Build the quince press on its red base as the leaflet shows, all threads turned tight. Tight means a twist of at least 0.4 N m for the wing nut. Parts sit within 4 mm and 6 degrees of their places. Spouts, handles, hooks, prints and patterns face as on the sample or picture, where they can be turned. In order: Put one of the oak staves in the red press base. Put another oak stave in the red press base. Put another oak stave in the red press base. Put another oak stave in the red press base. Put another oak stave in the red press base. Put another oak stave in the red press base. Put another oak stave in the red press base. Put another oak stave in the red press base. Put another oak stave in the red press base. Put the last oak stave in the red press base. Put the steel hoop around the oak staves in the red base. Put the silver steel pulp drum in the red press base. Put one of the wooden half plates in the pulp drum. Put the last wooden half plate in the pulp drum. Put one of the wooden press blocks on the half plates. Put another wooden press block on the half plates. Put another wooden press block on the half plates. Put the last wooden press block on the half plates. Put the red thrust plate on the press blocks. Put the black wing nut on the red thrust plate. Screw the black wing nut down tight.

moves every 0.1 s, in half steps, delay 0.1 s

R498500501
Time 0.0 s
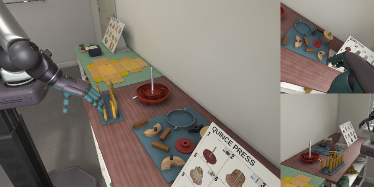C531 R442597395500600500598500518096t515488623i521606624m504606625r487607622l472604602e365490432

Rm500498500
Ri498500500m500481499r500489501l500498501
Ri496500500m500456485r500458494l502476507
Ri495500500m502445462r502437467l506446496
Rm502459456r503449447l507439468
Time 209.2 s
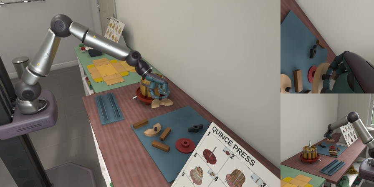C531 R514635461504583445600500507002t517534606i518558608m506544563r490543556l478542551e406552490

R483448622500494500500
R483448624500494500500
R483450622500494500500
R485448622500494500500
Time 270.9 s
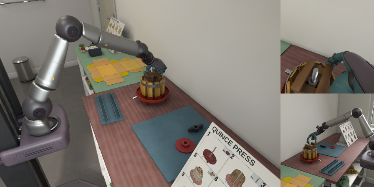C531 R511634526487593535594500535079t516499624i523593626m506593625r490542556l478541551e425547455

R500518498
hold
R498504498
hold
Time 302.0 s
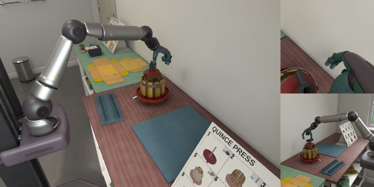C531 R520623531500600500584500554071t515505625i524591625m506592625r490540566l479540559e423553470

R438500550500480500500t500496500
R462500568500480500500t501496500
R487500575500478500500t502497500
R514500573500478500500t503499500
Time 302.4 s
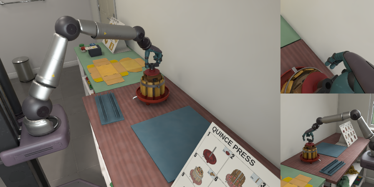C531 R509624538500600500577500564076t512501624i524591625m506592625r490540566l479540559e419550469

R538500561500480500500t504501500
R555498535500480500500t504503501
R565498510502480500500
R563498480502478500500t501504501
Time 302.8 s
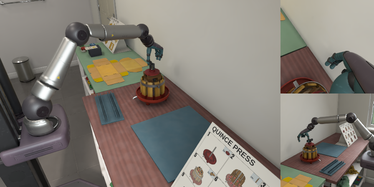C531 R514624550500600499568500574078t516498624i524591625m506592625r490540566l479540559e428559474

R550500457502478500500t499504500
R527500437500478500500t498504500
R504498429500480500500t497503500
R474498432500480500500t496501500e488456451
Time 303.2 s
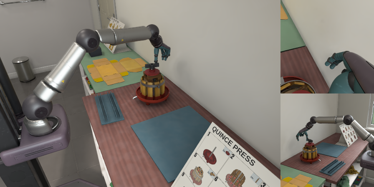C531 R523624545500600500558500582073t518503625i524591625m506592625r490540566l479540559e437564470

R449498442502478500500t496499500e474448452
R429500464500478500500t497497500
R419500489500478500500t499496500
R421500519500478502500
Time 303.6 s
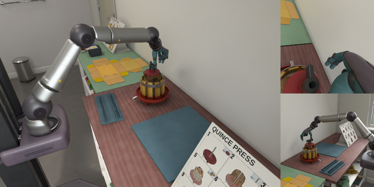C531 R516624535501600500547500588071t513505625i524591625m506592625r490540566l479540559e433555462

R429500542500478502500t502497499
R453500562500480500500t502497499
R476500572500480500500t503498500
R506500570500480500500t503500500
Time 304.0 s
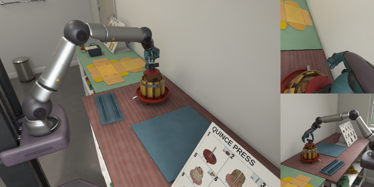C531 R505624541500600500535500594076t512500624i524591625m506592625r490540566l479540559e430553461

R530500562500478500500t503502501
R552500540500480500500t502504501
R562500515502480500500t501505501
R561498483502480500500t500505500
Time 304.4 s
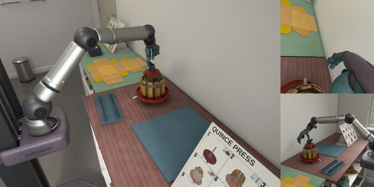C531 R508625552500600499523501597078t517498624i524591625m506592625r490540566l479540559e437563469

R552498457502478500500t498504500
R533498437500478500500
R509500425500478500500t497500500
R477500426500478500500t497499500
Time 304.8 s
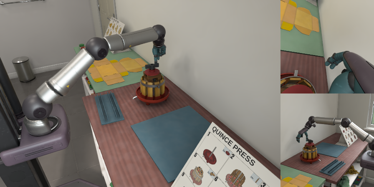C531 R517625548500600500511500599072t517505625i524591625m506592625r490540566l479540559e446573468

R452500434500478500500t497497500
R430498456500480500500
R420500479500480500500t500496499
R418498509500480500500
